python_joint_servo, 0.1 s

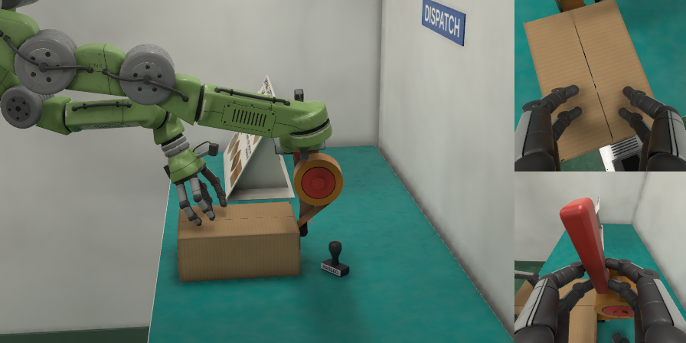R joints -2 51 17 9 96 -97 15, 679 50 283, 4 91 -41, 100 -2 6, 15, tips 17 -18 147, 18 13 143, -18 17 144, -18 -15 146. L joints -17 -37 61 71 25 -81 110, 482 65 128, 42 -16 -89, -36 -93 0, 63, tips 19 40 147, 18 -39 147, -18 -36 146, -18 37 146. Torso joints 826. Base. Camera 465 -1536 765, 7 94 -32, 100 -9 -2
right.servo_j([-0.032, 0.884, 0.299, 0.150, 1.684, -1.687, 0.260])
right.gripper.move(0.015)
right.move_thumb(0.017, -0.018, 0.147)
right.move_index(0.018, 0.013, 0.143)
right.move_middle(-0.018, 0.017, 0.144)
right.move_ring(-0.018, -0.015, 0.146)
left.servo_j([-0.305, -0.644, 1.073, 1.238, 0.434, -1.422, 1.914])
left.gripper.move(0.063)
left.move_thumb(0.019, 0.040, 0.147)
left.move_index(0.018, -0.039, 0.147)
left.move_middle(-0.018, -0.036, 0.146)
left.move_ring(-0.018, 0.037, 0.146)
torso.move(0.826)
base.move(0.000, 0.000, 0.000)

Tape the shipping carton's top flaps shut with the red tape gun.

right.servo_j([-0.032, 0.838, 0.411, 0.114, 1.692, -1.720, 0.328])
right.gripper.move(0.000)
right.move_thumb(0.019, 0.010, 0.132)
right.move_index(0.018, -0.018, 0.126)
right.move_middle(-0.018, -0.020, 0.123)
right.move_ring(-0.018, 0.021, 0.123)
left.servo_j([-0.299, -0.639, 1.057, 1.229, 0.435, -1.401, 1.898])
left.move_middle(-0.018, -0.042, 0.147)
left.move_ring(-0.018, 0.041, 0.147)
